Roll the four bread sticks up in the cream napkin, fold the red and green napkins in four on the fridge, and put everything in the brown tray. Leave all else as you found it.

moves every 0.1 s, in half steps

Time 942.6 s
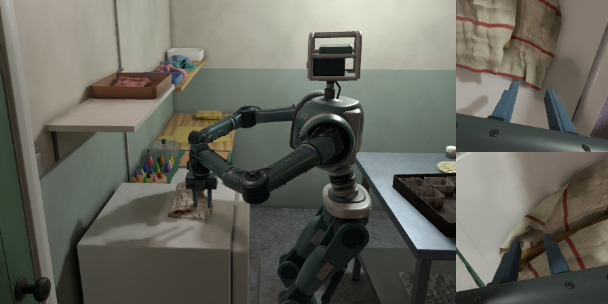C519 R469684678500600500480501402034e521620731 L477678627501600509600500492039e521631561

R499512497500480500500
hold
hold
hold
R501502498
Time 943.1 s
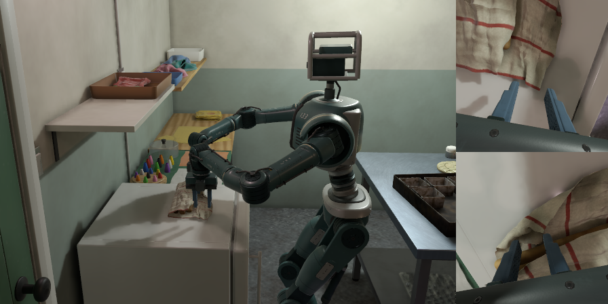C519 R469685677500600500487500401034e521620730 L477678627501600509600500492039e521631561

R501506498
R502512497
R499514497
R499516497
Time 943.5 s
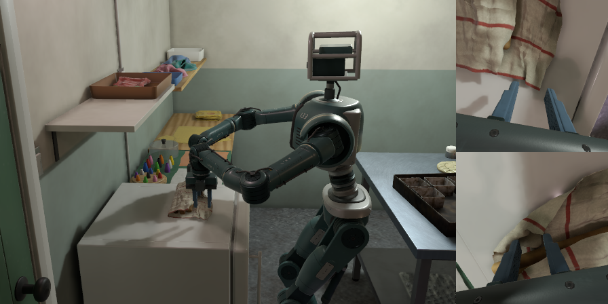C519 R469687677500600500486500401034e521621729 L477678627501600509600500492039e521631561

R501516498
R501516498
R500514500500500500497
R500512500500500500509
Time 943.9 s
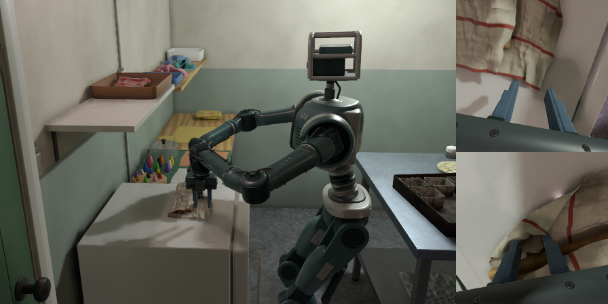C519 R470690677500600501486501401031e521623729 L477678627501600509600500492039e521631561

R500508500500500500490
hold
R500502500500500500504
hold
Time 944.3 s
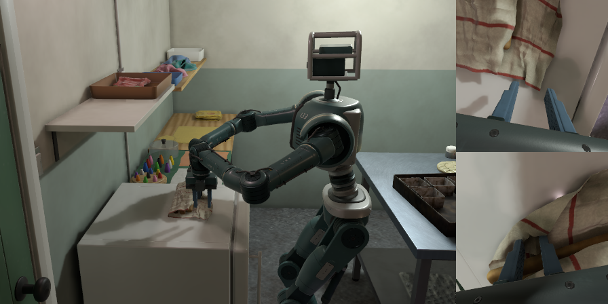C519 R470691677500600501486501401028e521623728 L477678627501600509600500492039e521631561

hold
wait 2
R500502500
hold
R500502500
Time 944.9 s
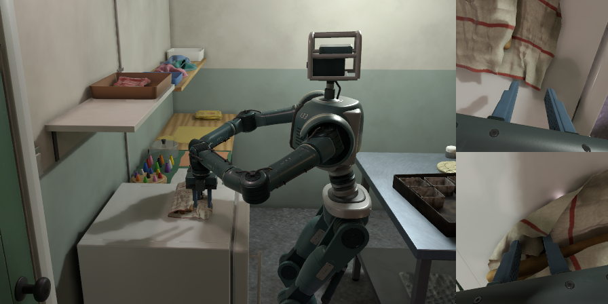C519 R470692677500600501486501401033e521624728 L477678627501600509600500492039e521631561

hold
hold
R501500498500500500495
R500500496
R500500496500500500497
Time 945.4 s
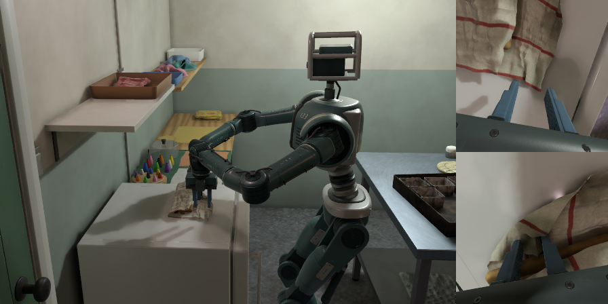C519 R470692676500600501486501401026e521624728 L477678627501600509600500492039e521631561

R499500497500500500495
R499500497498500499496
R499500495498500499495
hold
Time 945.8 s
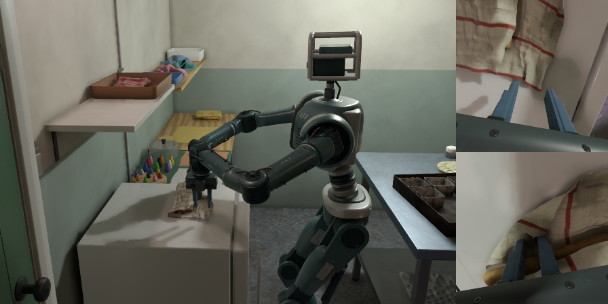C519 R469692675501600500486500401019e521624727 L477678627501600509600500492039e521631561

R500500496500500500495
R499500497
R499500497502500501497
R499502497
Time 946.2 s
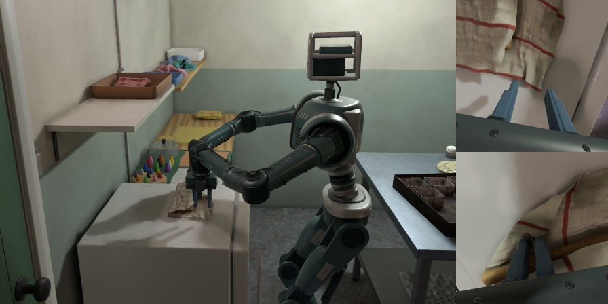C519 R469692675500600501486501401011e521624726 L477678627501600509600500492039e521631561

R500500496500500500497
R499500495
R499500495500500500497
R500502496
